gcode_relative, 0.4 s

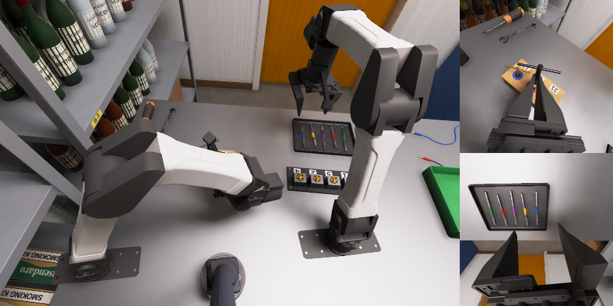R 399 -297 127, 3 -3 -100, 1 100 -3, 75. L 303 11 97, 81 32 -49, 37 -93 0, 7. Camera -88 -7 635, 58 -5 -81, -9 -100 0

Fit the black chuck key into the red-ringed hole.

T2 G91 G1 X0.2 Y0.1 Z-7.4 A0.0 B-0.2 C0.0 S0.0
